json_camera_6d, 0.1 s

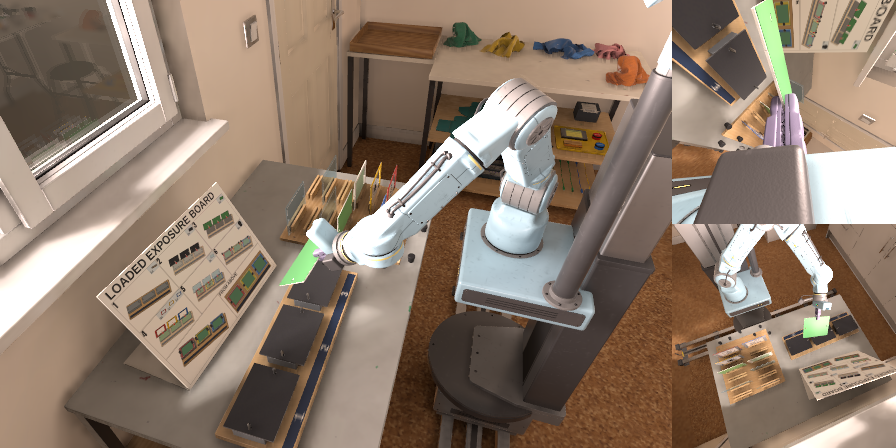R -33 67 959, -58 19 79, -67 -66 -34, 2. Base. Camera 1665, -1 -76 -65
{"arm": {"position": [-0.033, 0.067, 0.959], "rotation": [-0.455, 0.729, -0.512, -0.674, -0.658, -0.336], "gripper": 0.002}, "base": [0.000, 0.000, 0.000]}

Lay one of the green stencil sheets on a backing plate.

{"arm": {"position": [-0.055, 0.134, 0.928], "rotation": [-0.437, 0.714, -0.547, -0.549, -0.693, -0.467], "gripper": 0.001}, "base": [0.000, 0.000, 0.000]}
